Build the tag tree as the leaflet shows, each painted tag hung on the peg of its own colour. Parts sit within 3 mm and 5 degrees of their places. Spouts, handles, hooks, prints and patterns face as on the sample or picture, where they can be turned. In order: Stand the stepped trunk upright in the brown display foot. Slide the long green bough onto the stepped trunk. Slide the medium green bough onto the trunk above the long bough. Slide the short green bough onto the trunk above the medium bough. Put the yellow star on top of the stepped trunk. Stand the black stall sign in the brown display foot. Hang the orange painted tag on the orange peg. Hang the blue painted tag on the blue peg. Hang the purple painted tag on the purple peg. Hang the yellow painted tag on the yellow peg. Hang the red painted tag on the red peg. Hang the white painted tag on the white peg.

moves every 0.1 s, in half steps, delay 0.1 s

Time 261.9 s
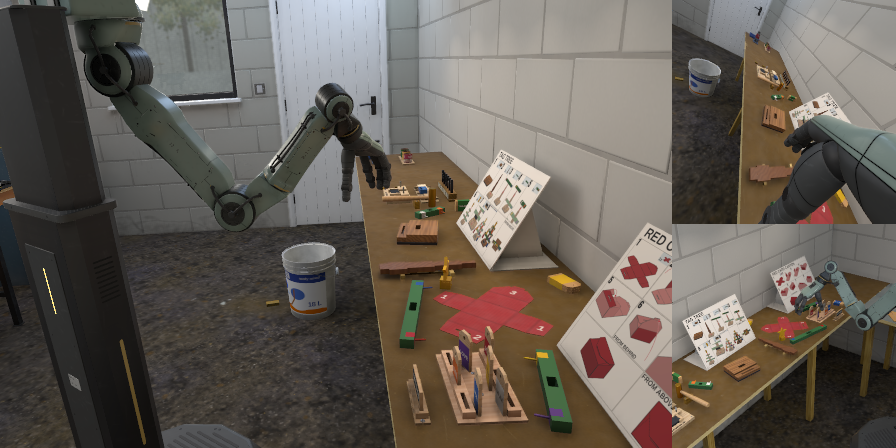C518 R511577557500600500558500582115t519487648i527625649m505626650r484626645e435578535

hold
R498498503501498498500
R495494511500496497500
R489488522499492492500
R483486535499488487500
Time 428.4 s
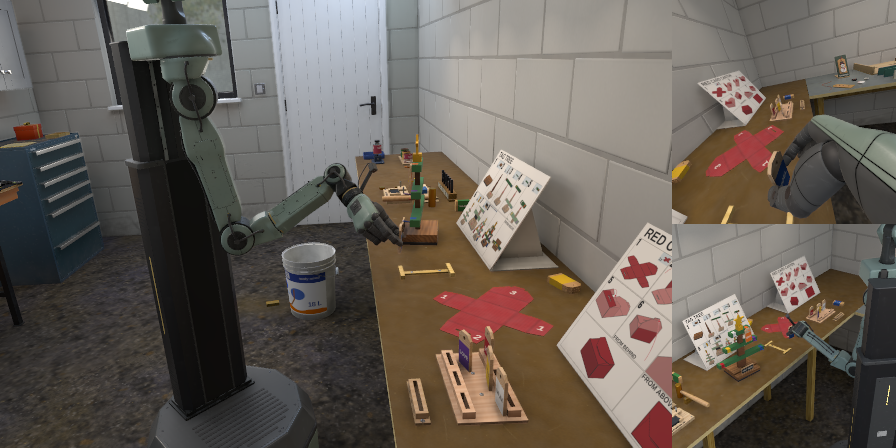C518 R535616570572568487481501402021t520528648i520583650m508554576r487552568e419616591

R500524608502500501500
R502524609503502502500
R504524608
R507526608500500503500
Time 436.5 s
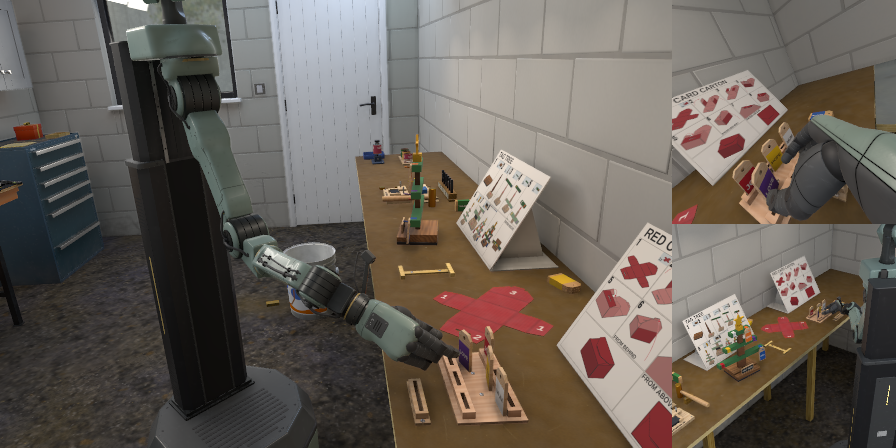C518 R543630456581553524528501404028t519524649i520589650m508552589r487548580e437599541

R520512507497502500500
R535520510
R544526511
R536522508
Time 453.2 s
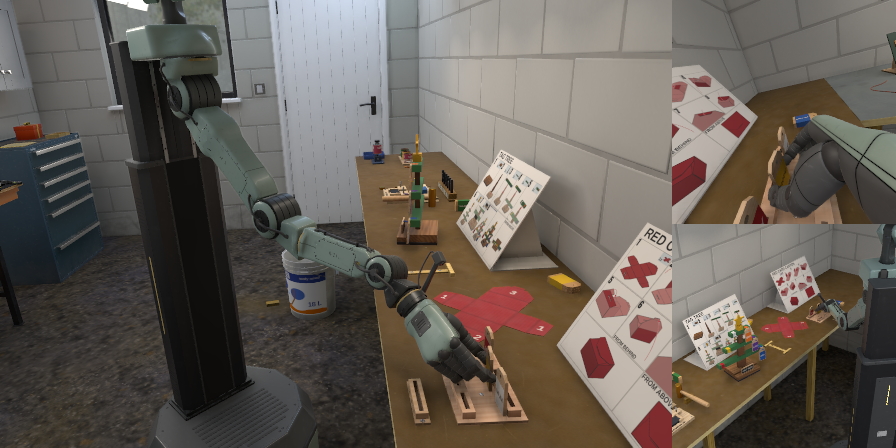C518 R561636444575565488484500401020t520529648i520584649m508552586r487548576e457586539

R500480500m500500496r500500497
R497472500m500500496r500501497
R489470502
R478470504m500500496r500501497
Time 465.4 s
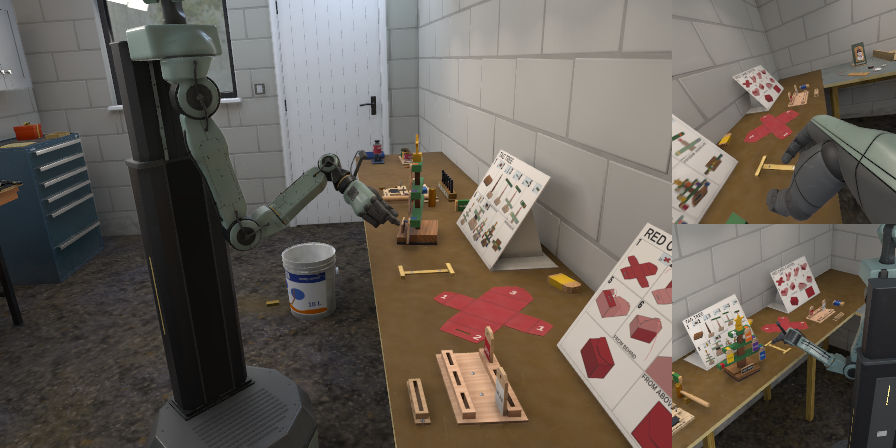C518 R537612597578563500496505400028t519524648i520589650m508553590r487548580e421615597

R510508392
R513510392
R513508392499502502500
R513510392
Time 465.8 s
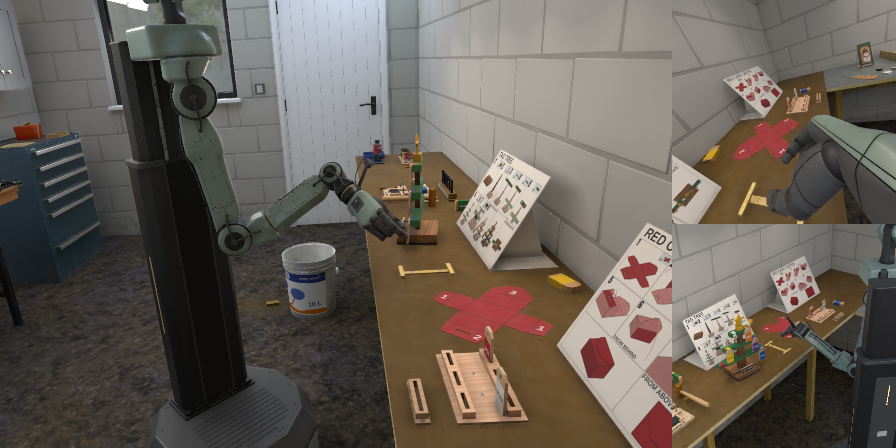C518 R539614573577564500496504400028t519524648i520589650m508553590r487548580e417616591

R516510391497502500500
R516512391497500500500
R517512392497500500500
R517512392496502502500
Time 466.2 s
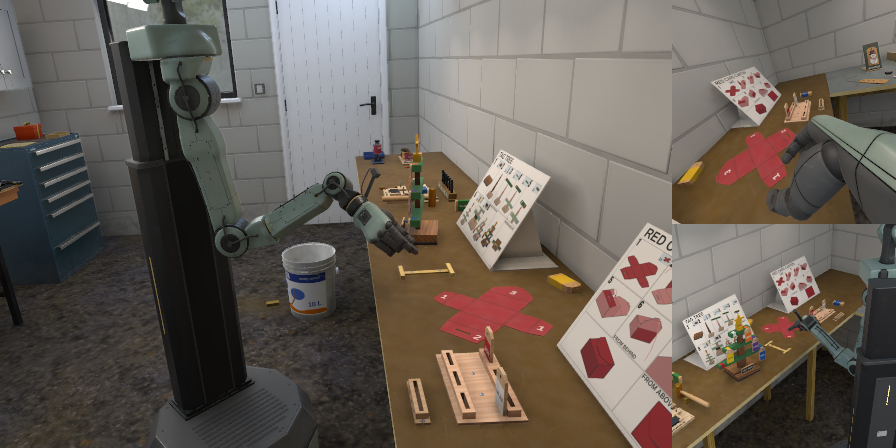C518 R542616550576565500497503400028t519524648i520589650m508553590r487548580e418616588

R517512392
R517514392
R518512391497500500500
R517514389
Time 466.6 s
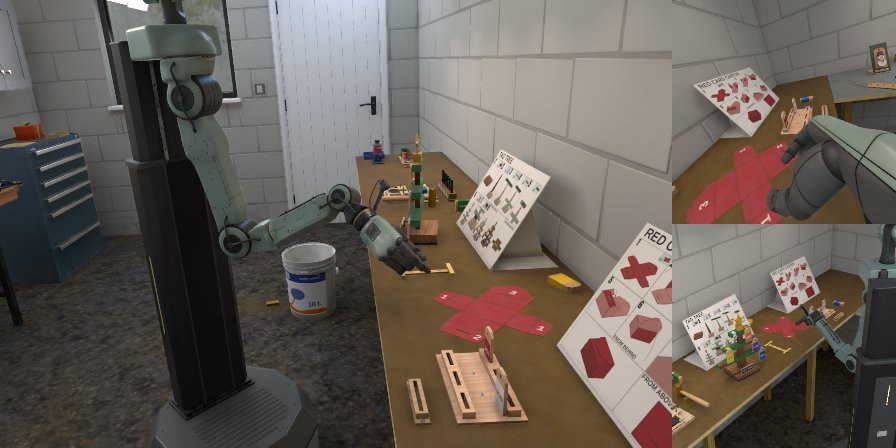C518 R546619526576565499497502400028t519524648i520589650m508553590r487548580e423615583

R516514391
R516514391497500500500
R516516391
R517516389
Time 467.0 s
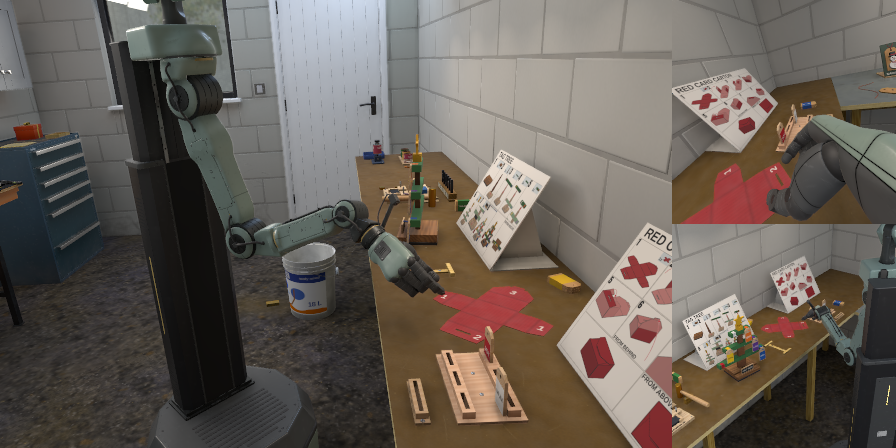C518 R549622502576566498498500400028t519524648i520589650m508553590r487548580e431612575

R516516391500500500500
R516516391
R514516393498500499500
R512512403
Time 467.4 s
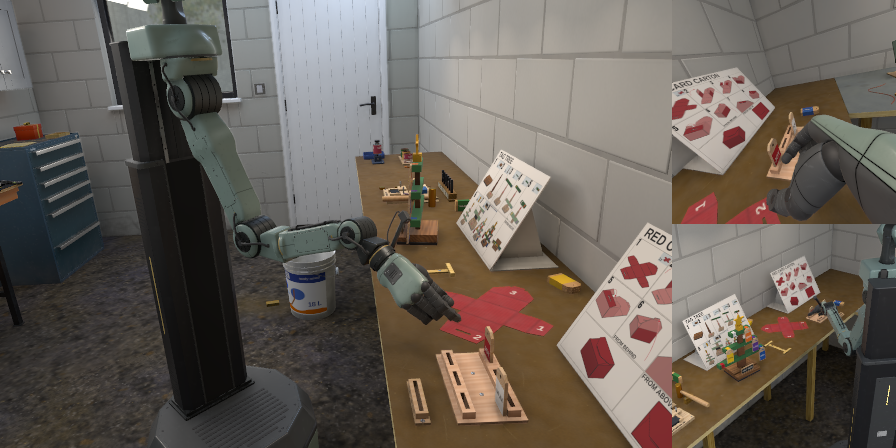C518 R553625478576565499498500400028t519524648i520589650m508553590r487548580e439607563

R509510418498500499500
R507506441
R505504465501500498500
R504502483
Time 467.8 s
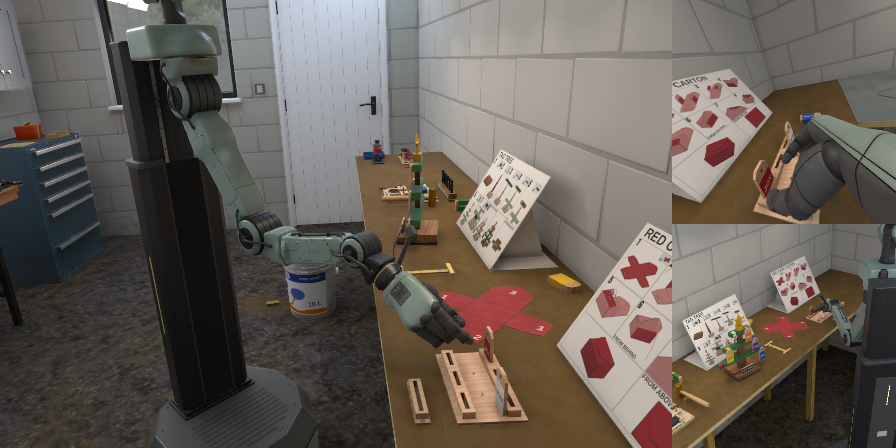C518 R554627462576564499499500400028t519524648i520589650m508553590r487548580e444601552

R502502494500500500500
hold
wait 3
R502500501
hold
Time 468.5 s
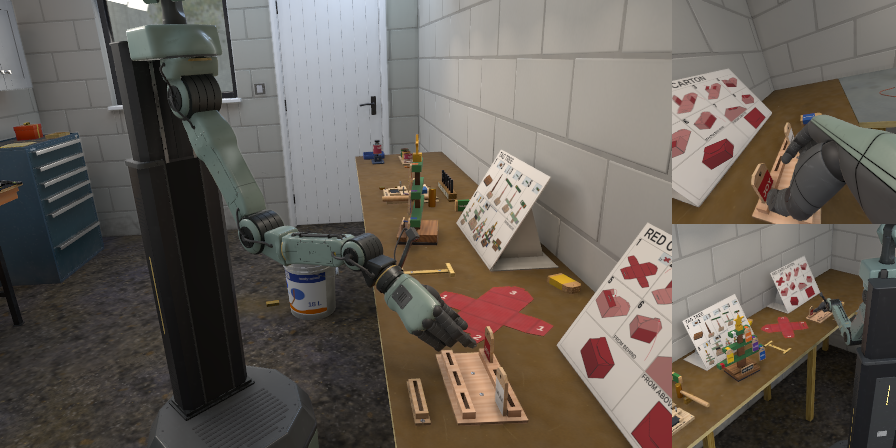C518 R555628461577564500499500400028t519524648i520589650m508553590r487548580e445600550

R502500501
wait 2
R506504499
R513510499
R522518501
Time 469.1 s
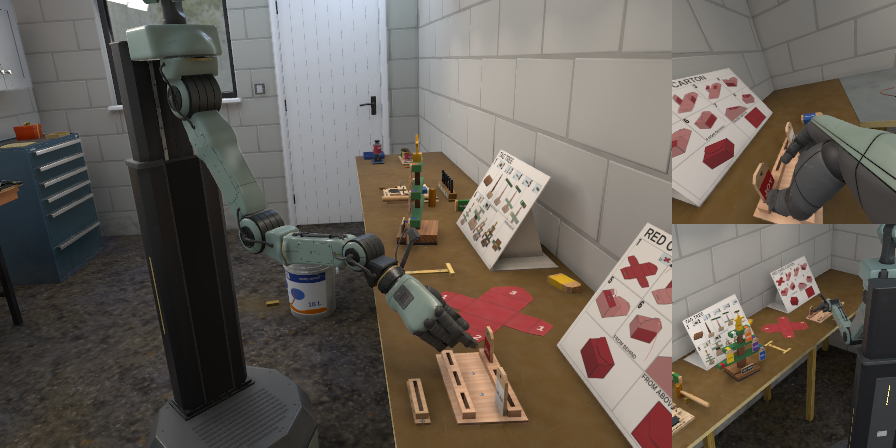C518 R556628461577564500499500400028t519524648i520589650m508553590r487548580e446600550

R529524501
R532528500
R530526499
R522520501
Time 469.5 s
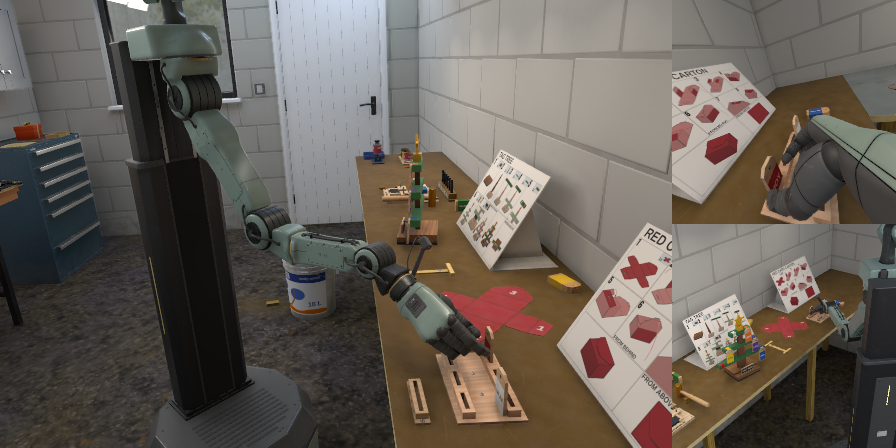C518 R562634461577564500500500400028t519524648i520589650m508553590r487548580e450597548

R514510500
hold
R502500501
hold
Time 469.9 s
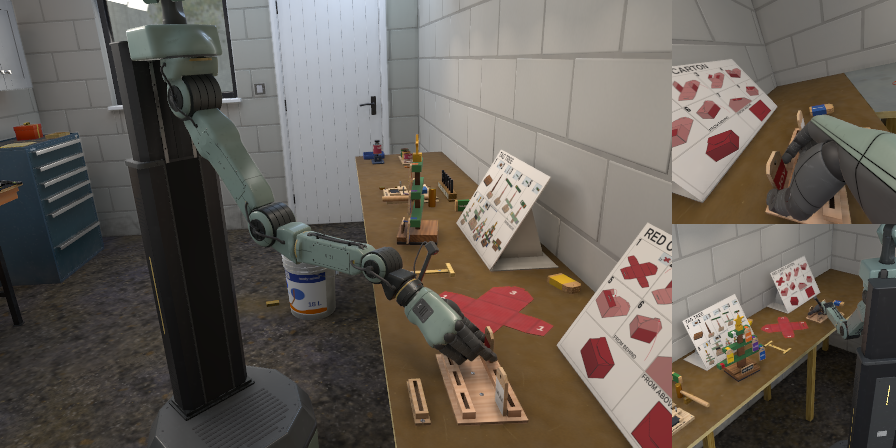C518 R565636461577564500499500400028t519524648i520589650m508553590r487548580e453594547

Rt500501500
Rt500505500i500496500
hold
Rt500504500
Rt500504500i500496500
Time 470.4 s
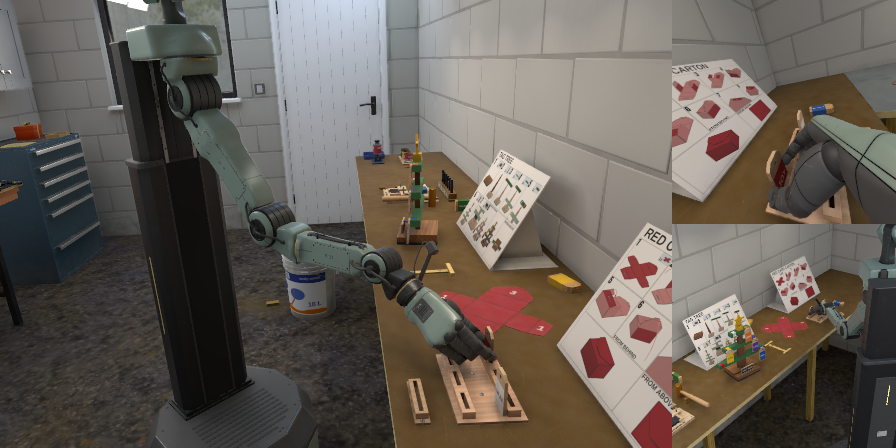C518 R565636461577564500499500400023t520528649i520586650m508553590r487548580e453594547

Rt500503500i500497500m500500499r500500499
Rt501507499i501492499m500500496r500500496
Rt501511497i502488497
Rm500500496r500500496
R500494500t500513497i501487497m500500496r500500497
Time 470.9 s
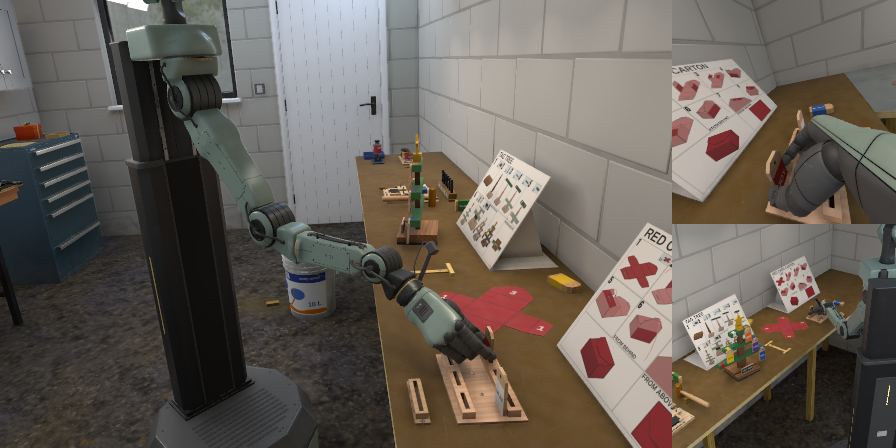C518 R565636461577564500499500400021t520529648i520584650m508553586r487549577e453594547

R500488500i501488498m500500496r500500497
R500480500t501514498m500500496r500500497
R500474500m500500496r500501497
R500478500
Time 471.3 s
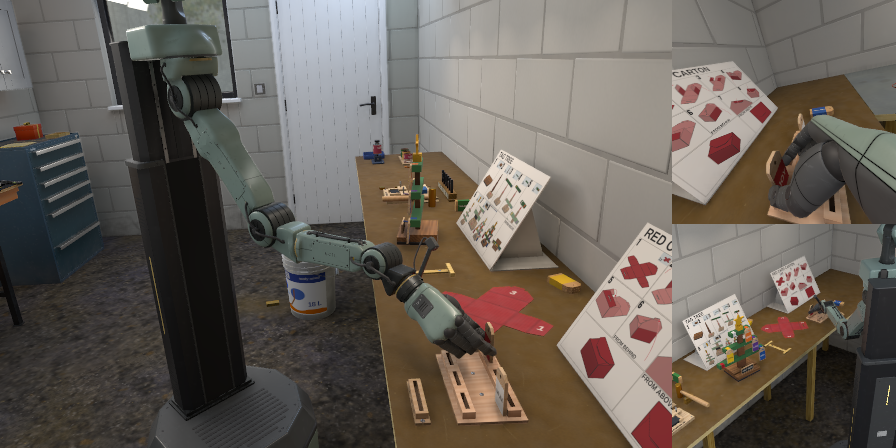C518 R565633461577564499499500400020t519529648i520584650m508553581r487549573e453594547

R500484500t501512497m500500497r500501497
Rm500501497r500501497
hold
hold
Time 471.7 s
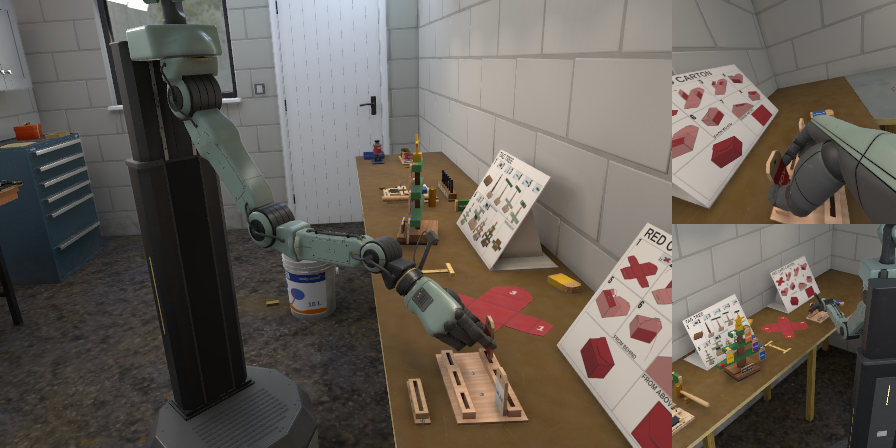C518 R565630461577564500499500400020t519530648i520584650m508554577r487550569e452595548

Rm500500499r500501498
R500498500
R501494506
R500488510
R499488512
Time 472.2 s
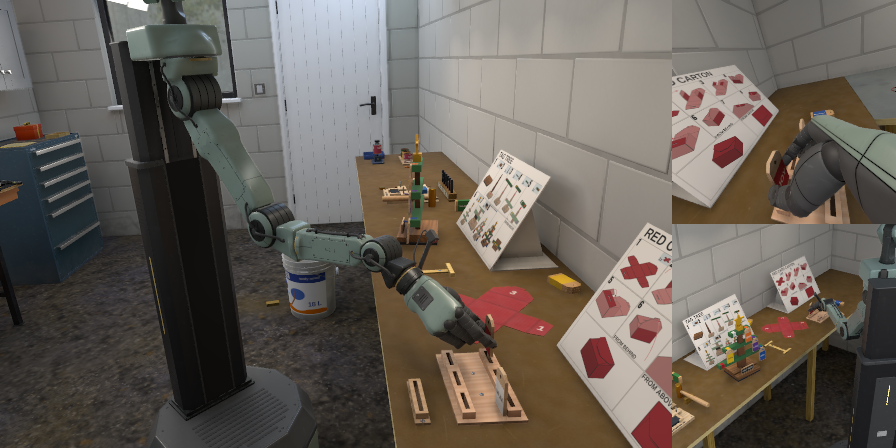C518 R565629462577564500499500400021t519529648i520584650m508554576r487551567e452595548

R499488512
hold
hold
hold
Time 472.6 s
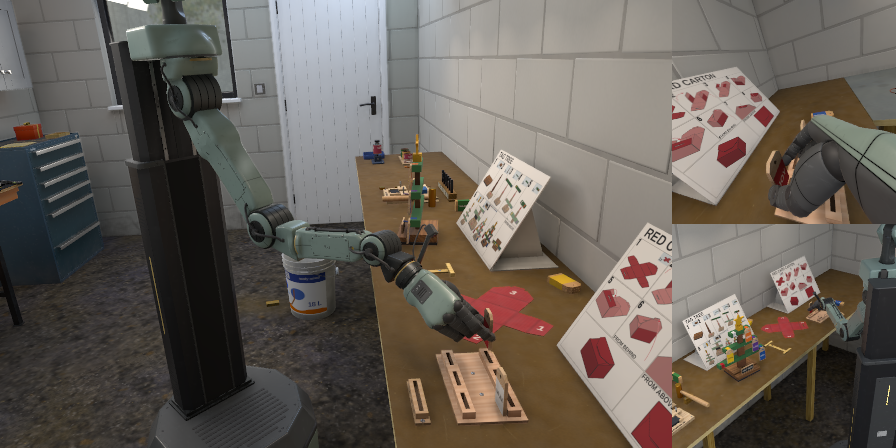C518 R565627464577564500499500400021t519529648i520584650m508554576r487551567e452596549

hold
hold
R498498499
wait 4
Re500506500
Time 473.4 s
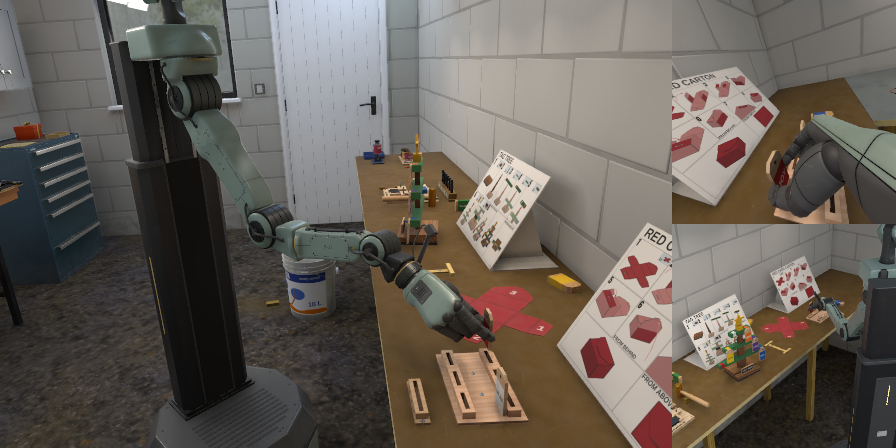C518 R565627464577564500499500400021t519529648i520584650m508554576r487551567e452596549

Re500512500
R500498500e501518498
Re501524498
Re502528497
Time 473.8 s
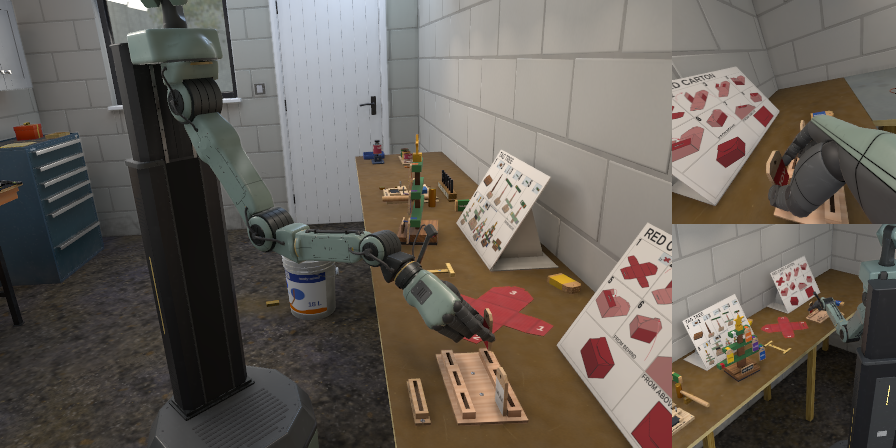C518 R565627464577564500499500400021t519529648i520584650m508554576r487551567e452598549

Re504532498
Re504534498
Re505536496
Re505536496
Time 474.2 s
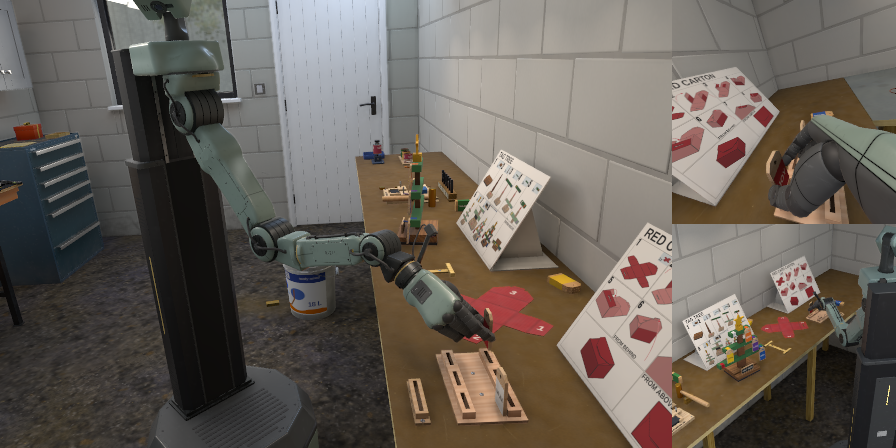C518 R565627464577564499499500400021t519529648i520584650m508554576r487551567e452605549

Re506534495
Re506532495
Re506532495
Re507532493
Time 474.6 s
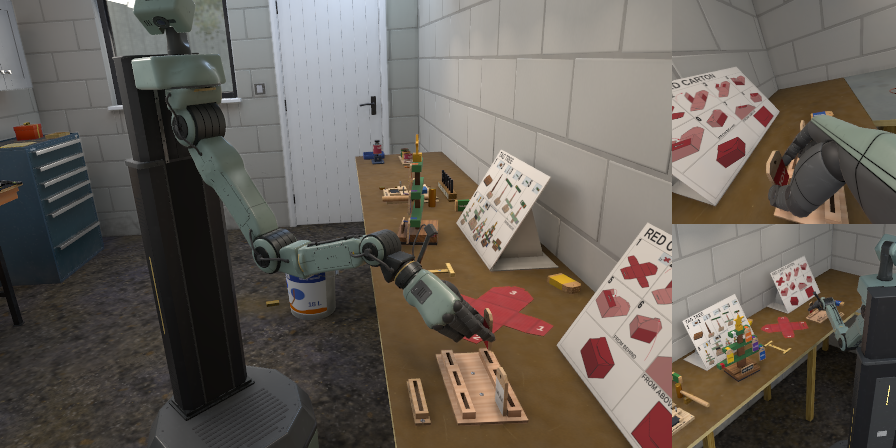C518 R564627464577564500499500400021t519529648i520584650m508554576r487551567e453613548

R500500500e507530493
Re506526495
Re506522495
R500500500e505516496
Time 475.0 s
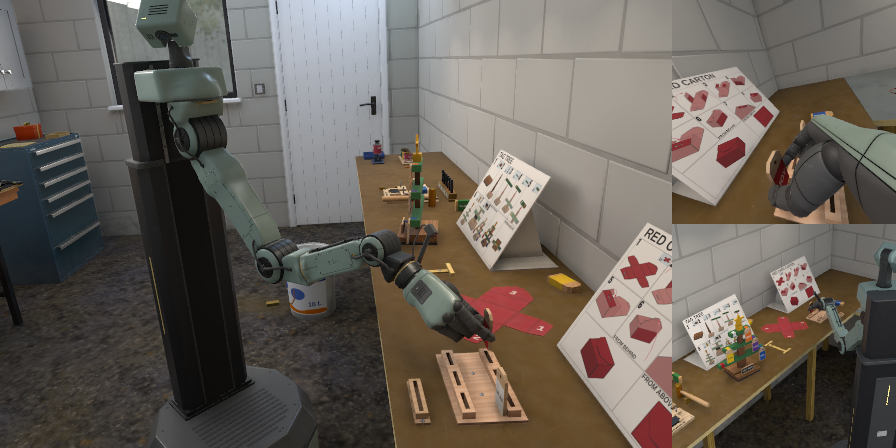C518 R565627464577564499499500400021t519529648i520584650m508554576r487551567e455619547

Re504510498
hold
hold
hold
R499498509
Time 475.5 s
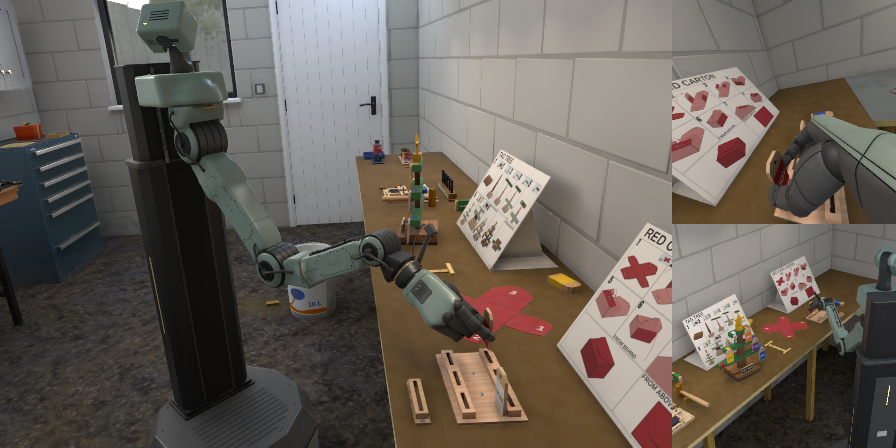C518 R565627464577564500499500400021t519529648i520584650m508554576r487551567e455622546

R497494522499502502500
R492488543
R485486563500502503500
R480488581502502501500
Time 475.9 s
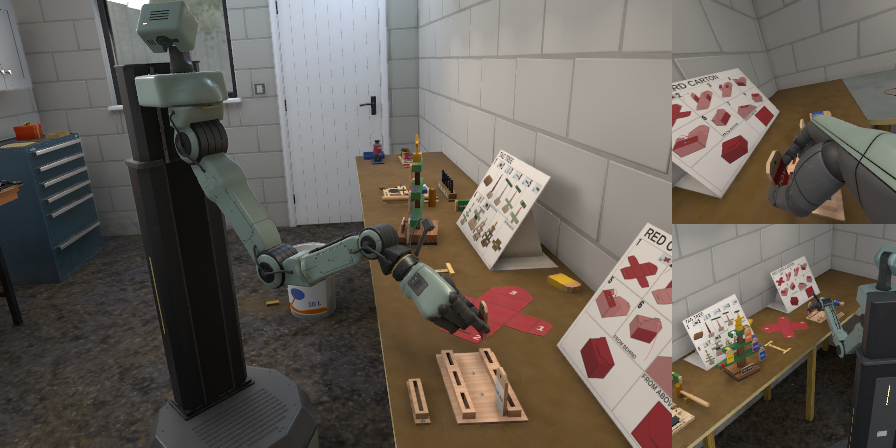C518 R563625470576565498498500400021t519529648i520584650m508554576r487551567e454624549

R473490594
R470494601
R471496604502498501500
R471498604503496500500
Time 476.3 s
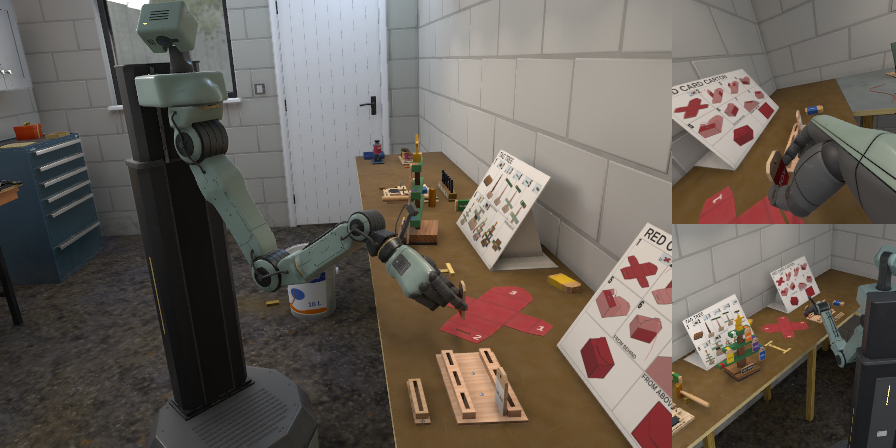C518 R557623491576565498497500400021t519529648i520584650m508554576r487551567e449632560

R471500604
R471502604503496500500
R474502604503494500500
R474504604501494498500
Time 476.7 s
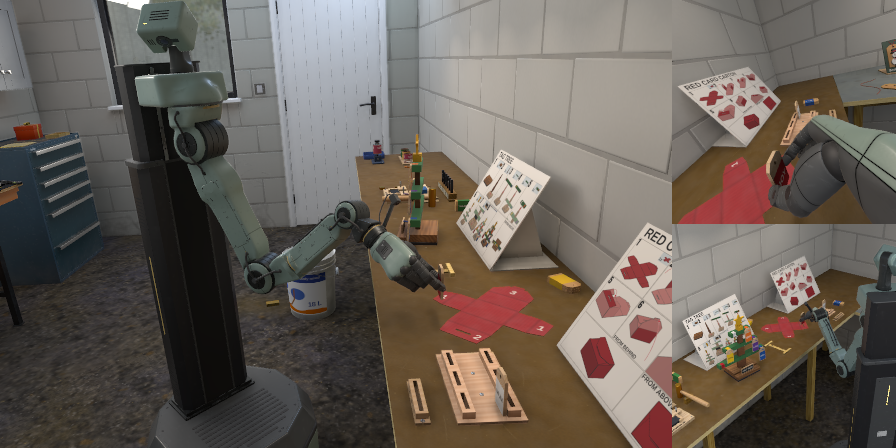C518 R550623513577564500499501400021t519529648i520584650m508554576r487551567e441638571

R474504604501494498500
R475504605503494500500
R477504606503494500500
R478504604
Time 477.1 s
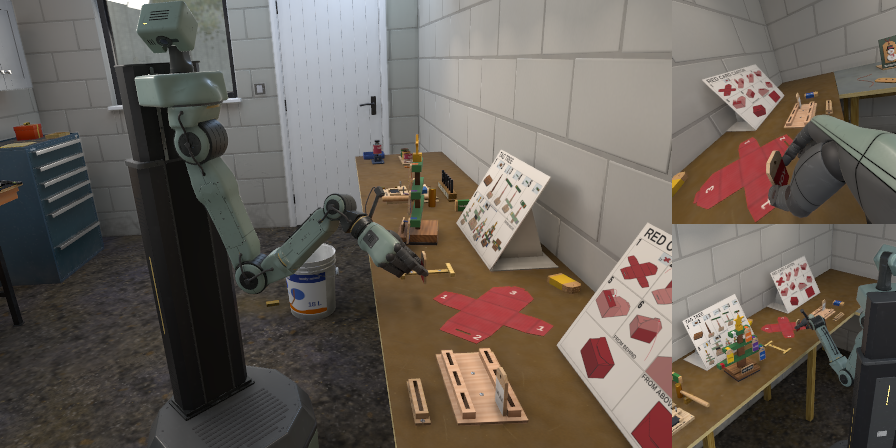C518 R544623536577563503502502400021t519529648i520584650m508554576r487551567e432642581

R478504604501494498500
R480504605
R481506607503494500500
R483506608
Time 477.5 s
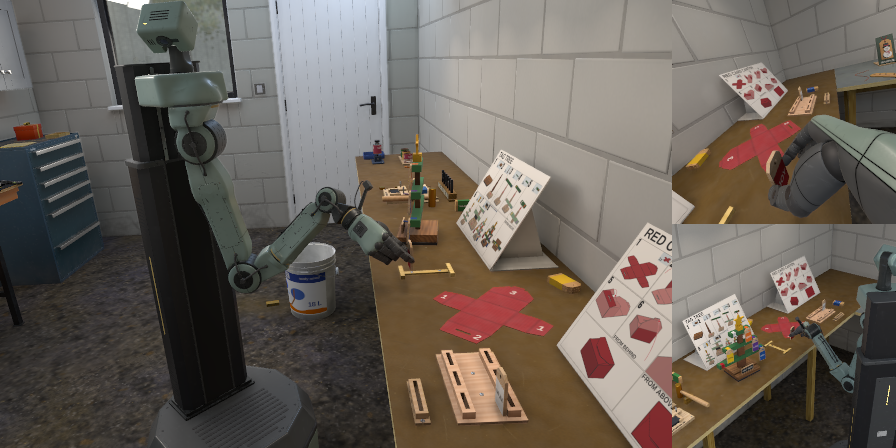C518 R539624559578563505505502400021t519529648i520584650m508554576r487551567e424645587

R484506606502494501500
R486504607
R488504607501496498500
R490504608
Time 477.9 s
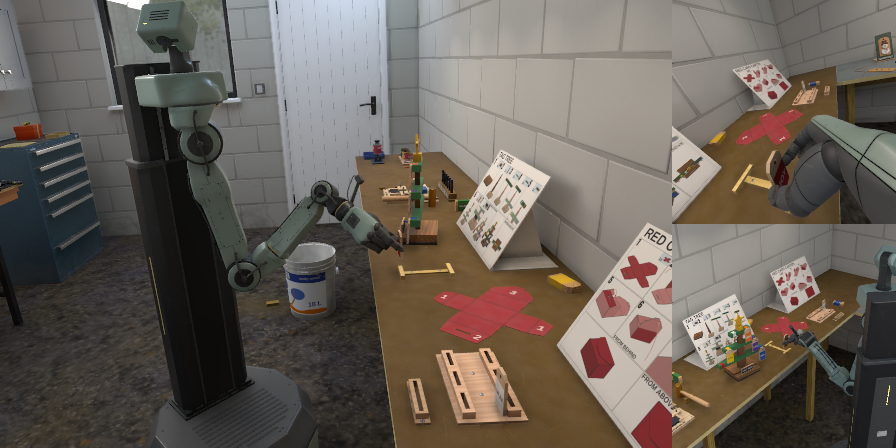C518 R535625582578562508508503400021t519529648i520584650m508554576r487551567e420645592

R492504609502496501500
R494504609
R496504610
R499504609
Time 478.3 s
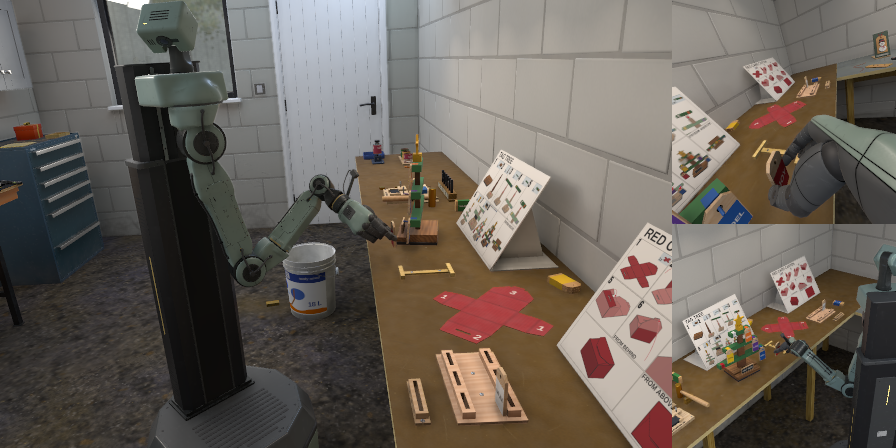C518 R533626606578562509509503400021t519529648i520584650m508554576r487551567e422644598

R501504610502500501500
R503502610
R504502608502502501500
R509502609500502503500
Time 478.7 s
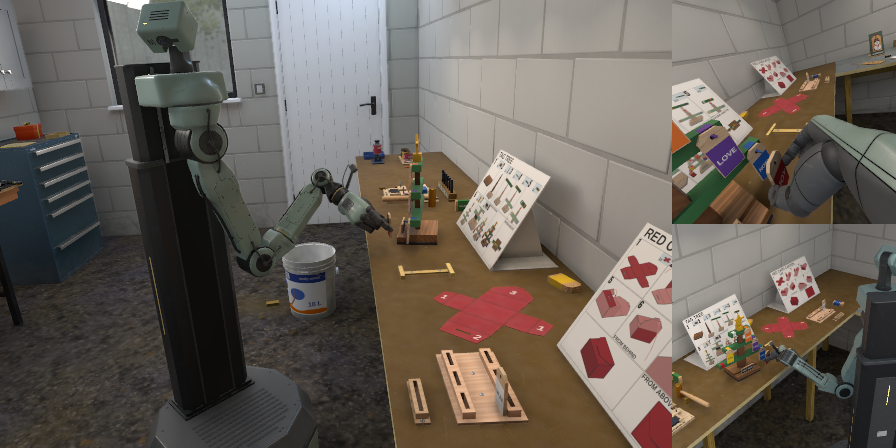C518 R533626629578562508508503400021t519529648i520584650m508554576r487551567e428642608

R513502607500504503500
R517502608500506503500
R520500604499508504500
R524500598499508504500
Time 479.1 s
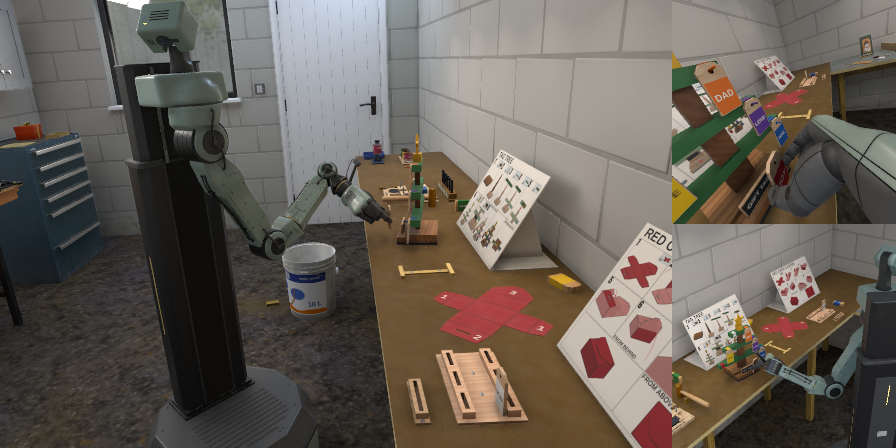C518 R536627653577563504503503400021t519529648i520584650m508554576r487551567e436635623

R527500590501510506500
R528500578501512506500
R528500564499510504500
R528502554498510506500
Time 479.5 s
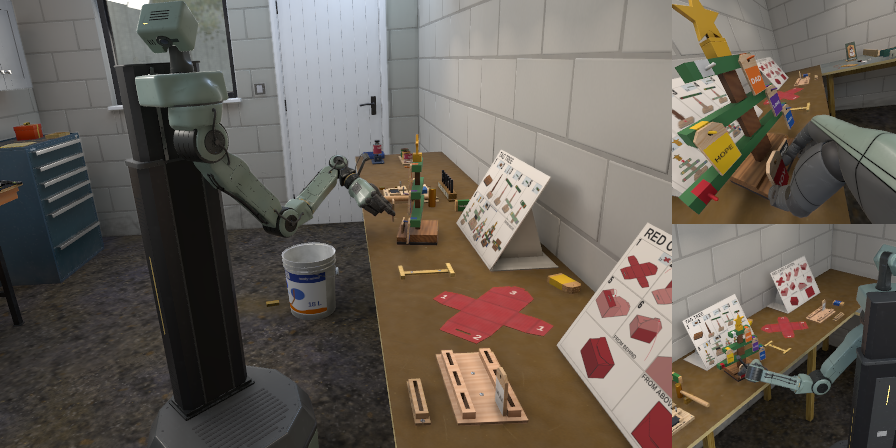C518 R542627672575566496493502400021t519529648i520584650m508554576r487551567e446622640

R526500550500510507500
R526500540501510506500
R524500532499508504500
R523500526499508504500
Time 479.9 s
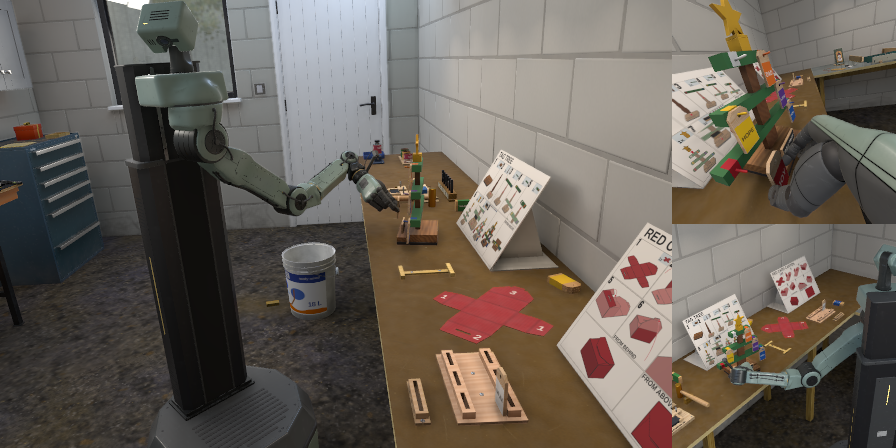C518 R547627681572568489485500401021t519529648i520584650m508554576r487551567e454608651

R522500525500508503500
R521502515500506503500
R520502502
R514502498
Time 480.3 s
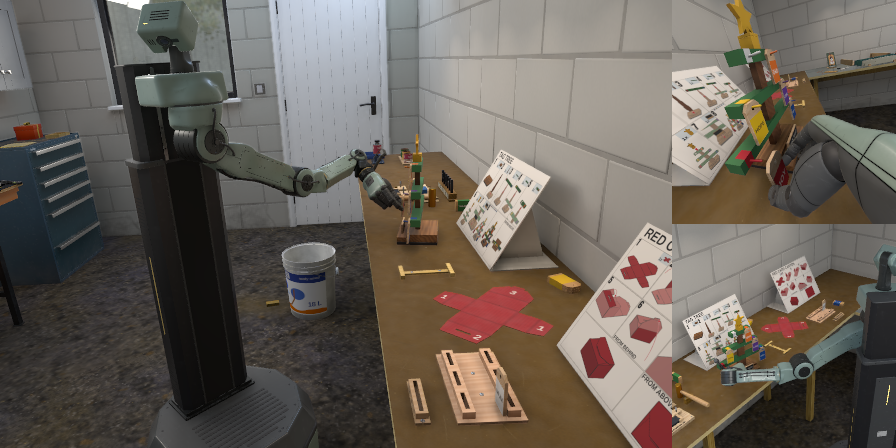C518 R552628685570570484479499402021t519529648i520584650m508554576r487551567e460593658

hold
hold
hold
R507500497501500498500
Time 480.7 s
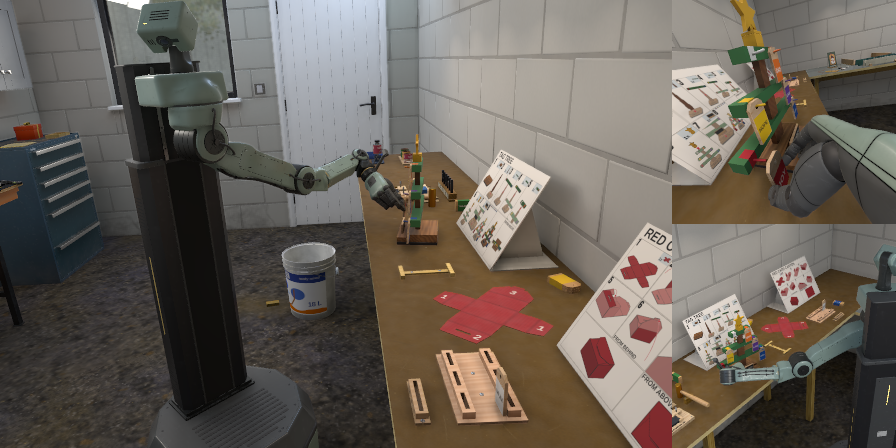C518 R553628685570570485479499402021t519529648i520584650m508554576r487551567e462592658

R515500496
R515500496500500497500
R515500496498500496500
R515502496498500496500
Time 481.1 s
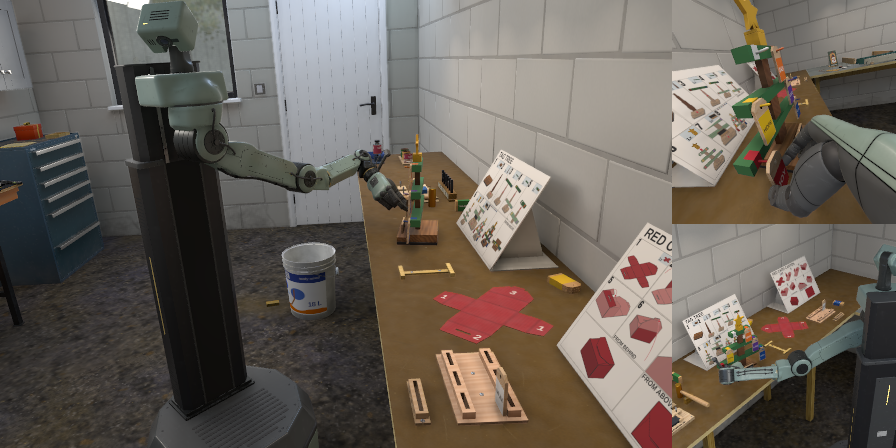C518 R556628684571569485479500402021t519529648i520584650m508554576r487551567e463590658

R517502497501500496500
R517502497
R515502496500500497500
R515502496
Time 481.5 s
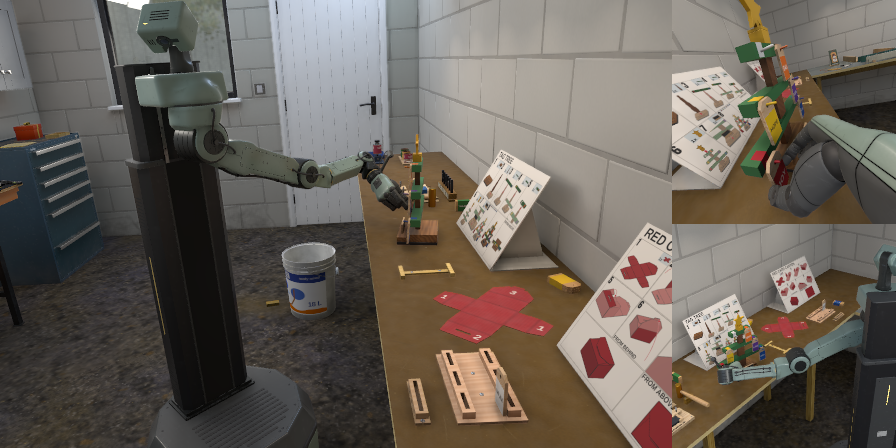C518 R560629683573567484479500402021t519529648i520584650m508554576r487551567e465587659

R512502496
R507500497
R503498500
hold
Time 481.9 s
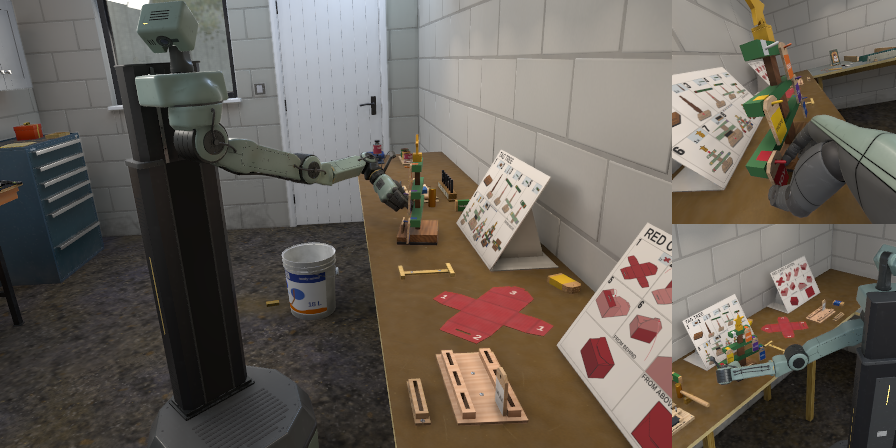C518 R562629683573566484479500402021t519529648i520584650m508554576r487551567e467583659

hold
R500502500
Rt501509498i502490498
Rt500503500i500497500
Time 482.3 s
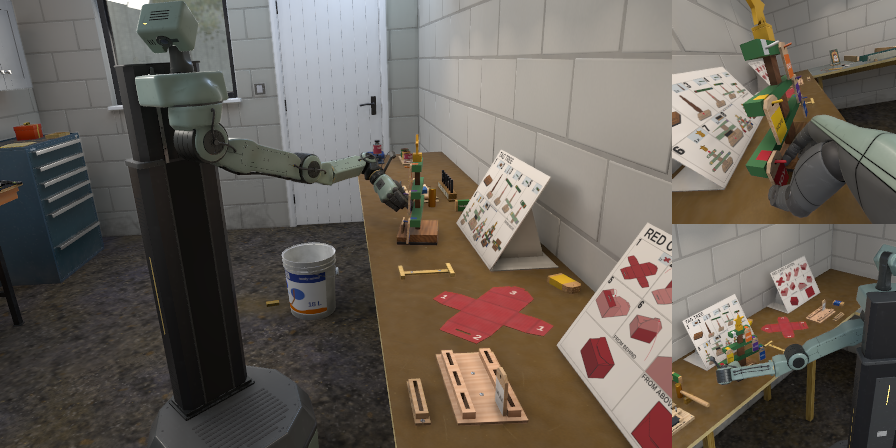C518 R562629683573566484479500402021t519529648i520584650m508554576r487551567e467582659

Rt500499500i500501500
hold
Rt500499500i500501500
Ri500501500
Rt500497500i500503500
Rt500494500i500506500m500499504r500499504
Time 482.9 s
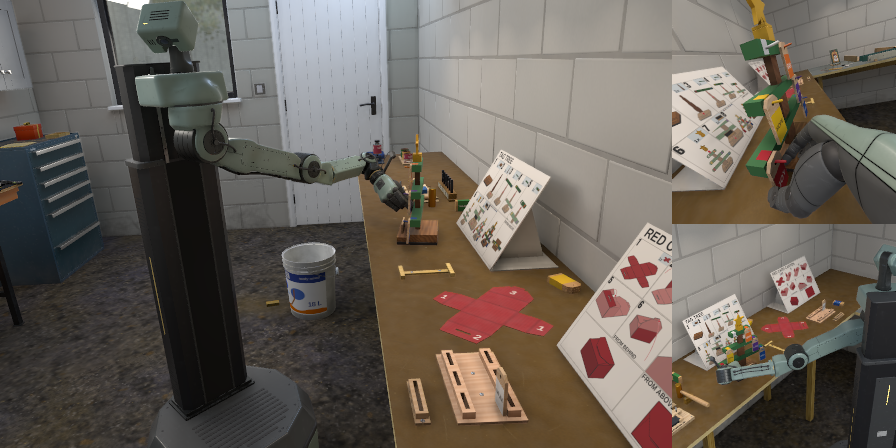C518 R562629683573566484479500402024t519527649i520586650m508554576r487551567e467582659

Ri500504500m500499507r500497507
Rm500501508r500497508
Rm500500507r500499507
Rm500500506r500500506
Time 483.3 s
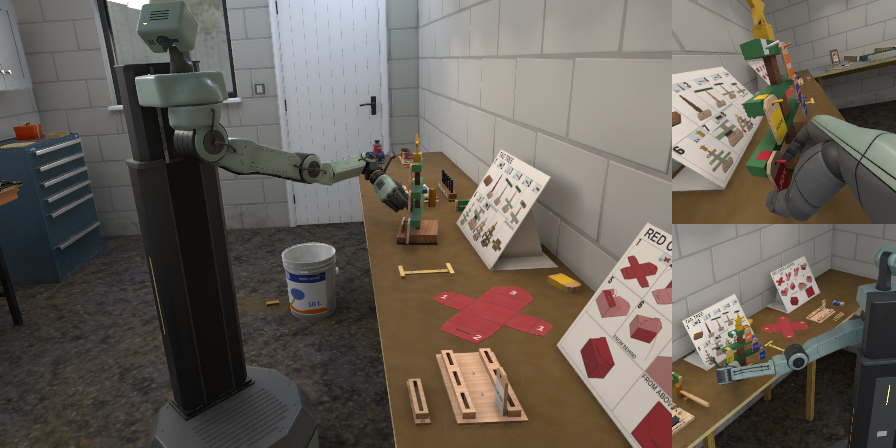C518 R562629683573566484479500402031t519522649i520591650m508553582r487548573e467582659

R499498502m500499505
R493492503
R483484503t501502500i500498500r500500501
R474480502500500497500t500503500i500496500
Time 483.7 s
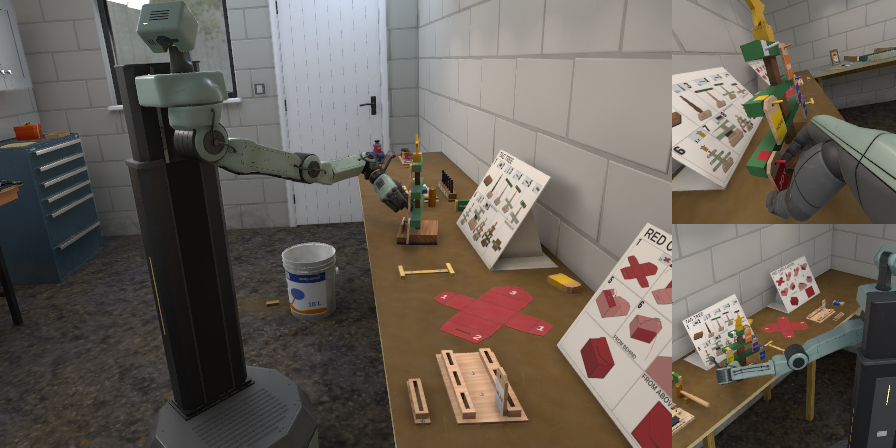C518 R562628683573566484479500402031t519521649i520591650m508553589r487548579e467583659

R468478500500498497500t501508499i501492499m500500498r500500498
R466478496t500501500i500499500m499500501r500500501
R467484484501496498500r500500501
R470494474502494497500r500500501
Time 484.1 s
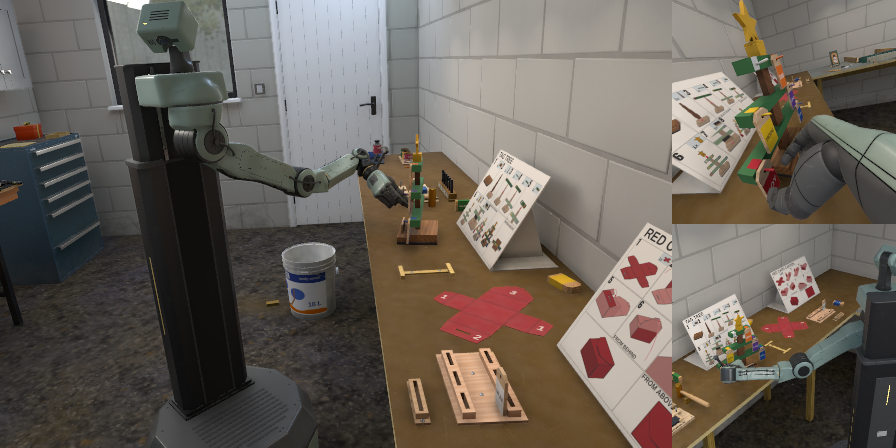C518 R555624683574566485480500402023t520527648i520585650m508552588r487548579e461595657

R473500466501494496500
R474500464501494496500
R475500463502496497500
R473500452502494497500
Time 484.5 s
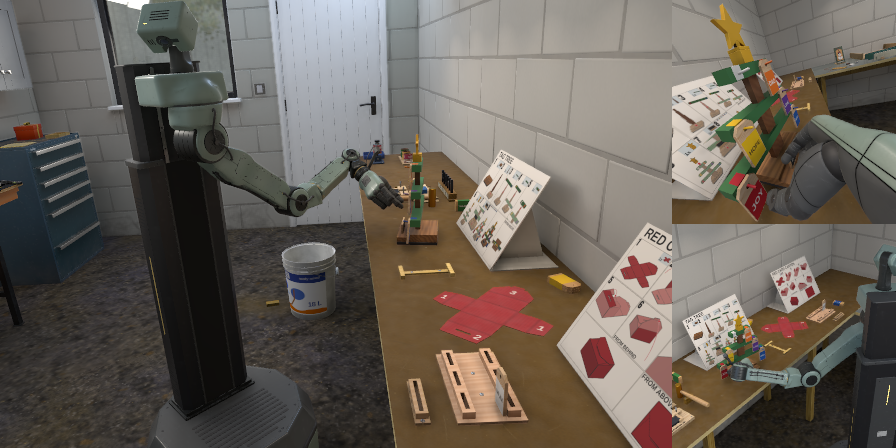C518 R549623677576564490486502401028t519524649i520588650m507552590r487548580e454610649

R469502437501492498500
R467504425501492498500
R469504412501494498500
R473506400501494498500
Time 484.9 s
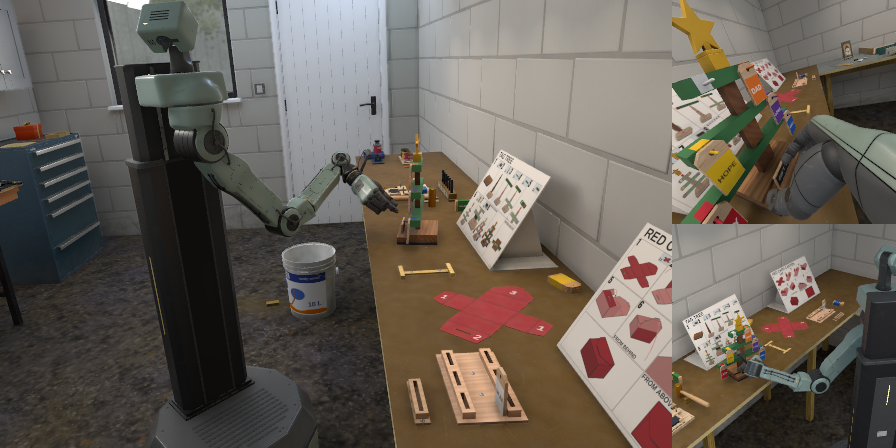C518 R542623664577563497492505400028t519524649i520588650m507552590r487548580e446623638

R477508393501494498500
R480508393500494500500
R483508392499494502500
R486508392499496502500
